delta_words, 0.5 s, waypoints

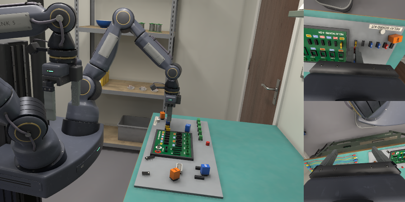R -210 244 664, 0 100 0, 22 0 98, 110. L 113 454 1189, 0 100 0, 12 0 99, 4. Base. Camera 526, 2 30 95, 100 -7 0

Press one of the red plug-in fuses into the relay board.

R right 0 tipaway 0 L left 7 down 13 near 71 tipaway 0 close 4 B500500500
